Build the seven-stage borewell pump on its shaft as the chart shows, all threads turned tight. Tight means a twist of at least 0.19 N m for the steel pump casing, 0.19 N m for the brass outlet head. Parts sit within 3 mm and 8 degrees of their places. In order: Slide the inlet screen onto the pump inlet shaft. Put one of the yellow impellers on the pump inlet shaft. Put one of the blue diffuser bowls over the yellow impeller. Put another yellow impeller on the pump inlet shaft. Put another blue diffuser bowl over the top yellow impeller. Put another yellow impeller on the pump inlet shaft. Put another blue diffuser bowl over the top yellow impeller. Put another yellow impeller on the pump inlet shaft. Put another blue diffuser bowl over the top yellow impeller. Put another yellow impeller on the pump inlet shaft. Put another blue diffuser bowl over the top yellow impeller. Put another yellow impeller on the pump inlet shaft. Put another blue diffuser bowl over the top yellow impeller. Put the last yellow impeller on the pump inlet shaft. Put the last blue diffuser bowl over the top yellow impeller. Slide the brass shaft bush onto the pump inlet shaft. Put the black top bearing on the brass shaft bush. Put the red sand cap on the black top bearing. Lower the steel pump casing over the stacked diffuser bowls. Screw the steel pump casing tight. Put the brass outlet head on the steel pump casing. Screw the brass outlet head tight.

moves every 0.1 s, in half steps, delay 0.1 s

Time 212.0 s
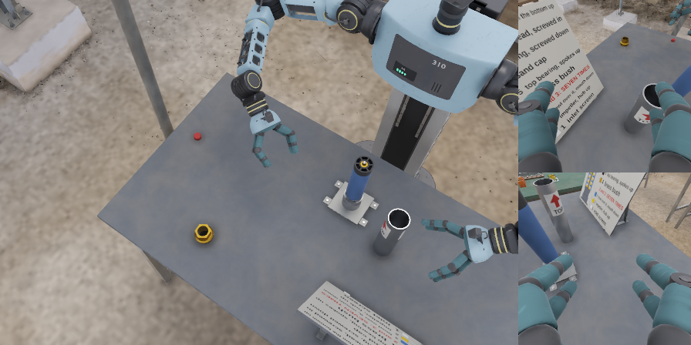C563 R501811422538550422410501456071t519456631i519544631m481544631r481456631e500776538 L594795345413550502502500600112t519566631i519434631m481434631r481566631e690799394

R398540536499546503500
R403544545501546502500
R413544550501544502500e509474522
R424544555500542500500e521506529
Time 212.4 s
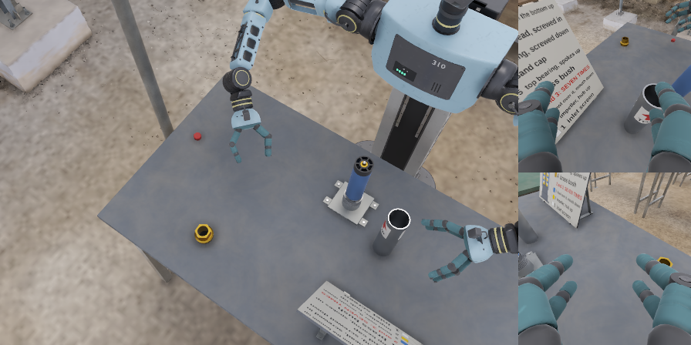C563 R482818427516550415402500482071t519456631i519544631m481544631r481456631e500768542 L594794345413550502502500600112t519566631i519434631m481434631r481566631e690799394

R430542561500540500500
R428544574500542500500
R427548584501544502500
R426552589501546502500
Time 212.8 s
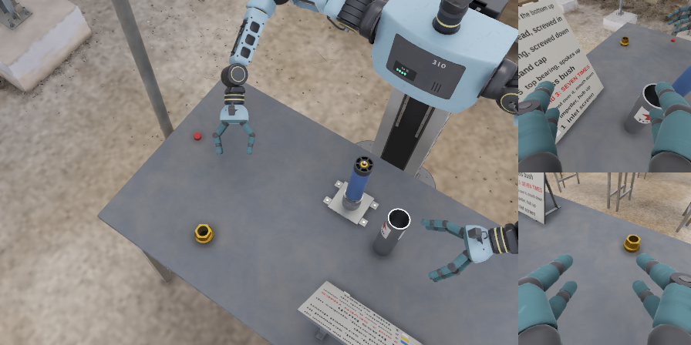C563 R468826437495550413400501506071t519456631i519544631m481544631r481456631e505771547 L594794345413550502502500600112t519566631i519434631m481434631r481566631e690798395

R426554592500546500500
R427554591500548500500
R427556591500548500500
R426556589500548500500
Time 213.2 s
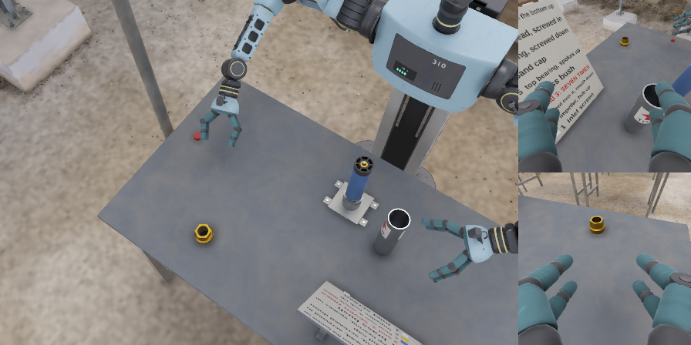C563 R456834450475550417404500528071t519456631i519544631m481544631r481456631e511776553 L594794346413550502502500600112t519566631i519434631m481434631r481566631e690798395

R426556589500546500500
R429556583500544500500
R436558571500538500500
R452556547501528502500
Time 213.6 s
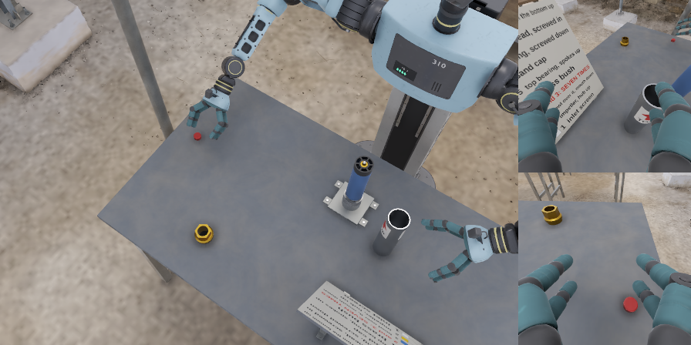C563 R441844467452550428417500556071t519456631i519544631m481544631r481456631e514780555 L594794346414550502502500600112t519566631i519434631m481434631r481566631e690798395

R469552522501516502500
R486536504
hold
hold
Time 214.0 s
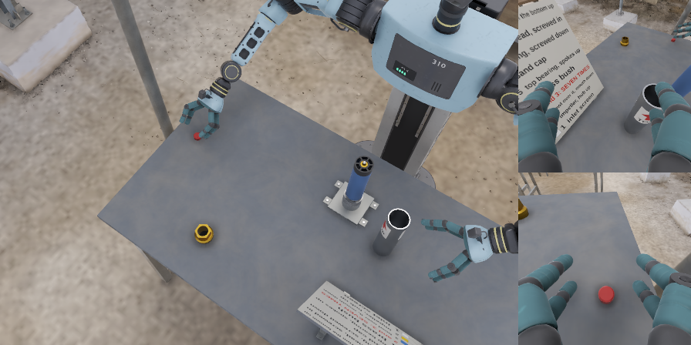C563 R434853473443550435425500566071t519456631i519544631m481544631r481456631e516787552 L594794346414550502502500600112t519566631i519434631m481434631r481566631e690798395

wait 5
R503498501
hold
hold
R501512502t500512500i500488500m500488500r500512500
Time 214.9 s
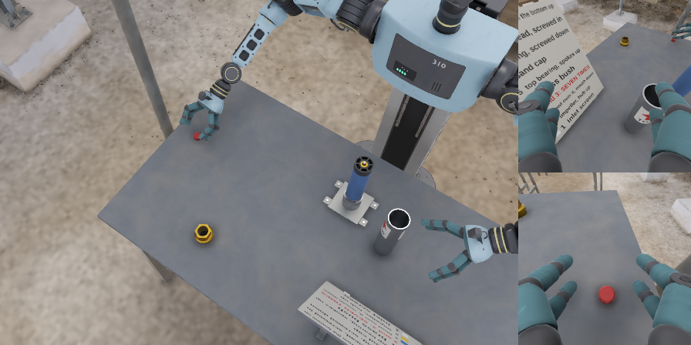C563 R434854473443550435425500566071t519456631i519544631m481544631r481456631e515787551 L594794346414550502502500600112t519566631i519434631m481434631r481566631e690798395

R499528503
R498536504t500512500i500488500m500488500r500512500e518548484
R499536503t500512500i500488500m500488500r500512500e517546482
R499530503t500512500i500488500m500488500r500512500e514536484
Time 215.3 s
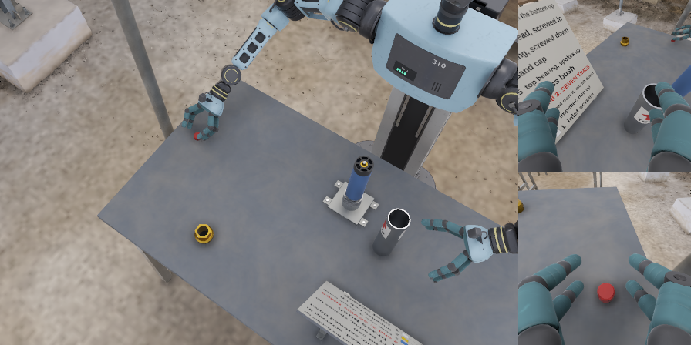C563 R433858473443550435425500566050t519467631i519534631m481534631r481466631e517792550 L594795346414550502502500600112t519566631i519434631m481434631r481566631e690798395

R501524502t500512500i500488500m500488500r500512500e512528485
Rt500502499i500497499m500497499r500503499e508516490
Rt500503499i500496499m500496499r500504499
Rt500501500
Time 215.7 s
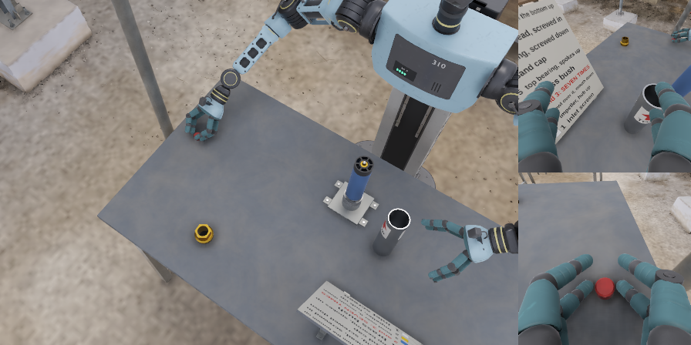C563 R433862473443550435425500566027t519479631i519523631m481523631r481477631e520798547 L594794345414550502502500600112t519566631i519434631m481434631r481566631e690798394

Rt500504500i500496500m500496500r500505500
Ri500497500
Ri500497501m500497501
R501492502i500499500m500498500
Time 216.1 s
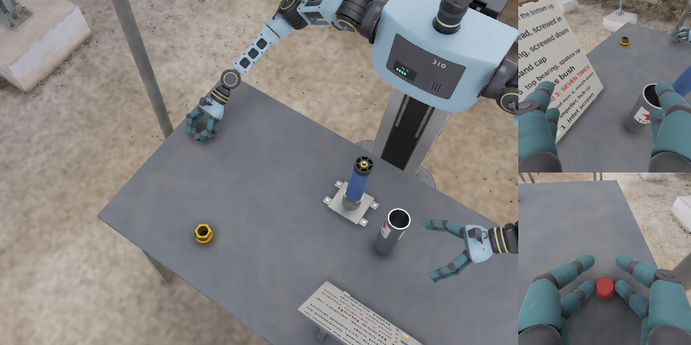C563 R433862473443550435425500566022t519482631i519520631m481520631r481480631e520798547 L594795345414550502502500600112t519566631i519434631m481434631r481566631e690798395

R503482501m500498499r500502499
R503466501
R511454498497498499500
R536452486497488499500
